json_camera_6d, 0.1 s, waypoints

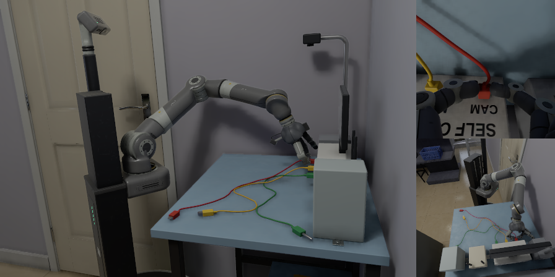R 413 94 1428, 49 87 8, 32 -26 91, 14, tips 0 -21 157, 30 126 156, 0 16 159, -30 126 155. Camera 505, -6 -97 -24
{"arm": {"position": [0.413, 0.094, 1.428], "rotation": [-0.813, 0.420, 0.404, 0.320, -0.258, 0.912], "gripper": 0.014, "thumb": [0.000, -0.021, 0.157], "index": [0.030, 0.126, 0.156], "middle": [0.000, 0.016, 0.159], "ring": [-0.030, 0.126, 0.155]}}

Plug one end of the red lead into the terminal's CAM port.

{"arm": {"position": [0.415, 0.094, 1.427], "rotation": [-0.814, 0.417, 0.404, 0.319, -0.259, 0.912], "gripper": 0.014, "thumb": [0.000, -0.022, 0.157], "index": [0.030, 0.126, 0.155], "middle": [0.000, 0.017, 0.159], "ring": [-0.030, 0.126, 0.156]}}
